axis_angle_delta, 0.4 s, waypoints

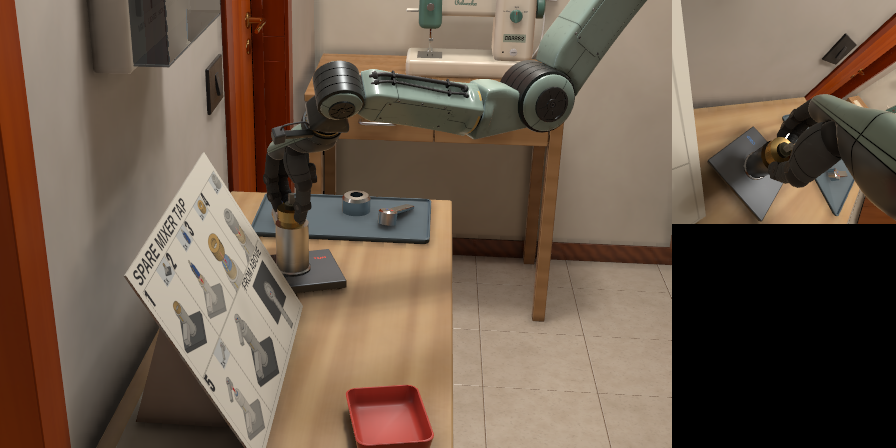R 603 355 134, -1 0 -100, 82 -57 0, 41, tips 21 26 149, 30 86 149, 8 87 149, -13 48 76. Base. Camera -116 1730 790, 38 -83 -41, -91 -42 0

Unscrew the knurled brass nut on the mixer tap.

position: 0.1 -0.1 0.0; rotation: 0.02 -0.01 1.00 34.8; gripper: 2.6; thumb: -0.1 1.5 -0.3; index: 0.0 -0.8 -0.1; middle: 0.0 -0.7 -0.2; ring: 0.0 0.1 -0.5
base: 0.1 0.0 0.0
